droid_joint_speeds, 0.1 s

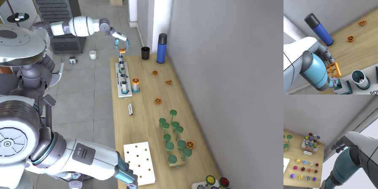R joints 120 90 -43 122 -87 113 -137, 405 -499 1447, 0 0 -100, 96 -27 0, 119, tips 21 -14 152, 30 130 154, 6 130 155. L joints 130 107 -110 107 79 -54 9, 516 699 1043, 1 0 -100, -99 -11 -1, 40, tips 21 -26 153, 34 -86 155, 9 -88 154. Torso joints 501. Base. Camera 473 -688 1931, 10 68 -72, 99 -15 0

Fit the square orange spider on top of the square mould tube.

[0.00, 0.01, 0.00, 0.00, 0.01, 0.00, 0.00, 0.00, 0.000, 0.000, 0.000, 0.000, 0.000, 0.000, 0.000, 0.000, 0.000, -0.09, 0.04, -0.09, -0.10, 0.15, 0.17, -0.33, 0.78, 0.000, 0.000, 0.000, 0.000, 0.000, 0.000, 0.000, 0.000, 0.000, 0.000, 0.000, 0.000, 0.00]
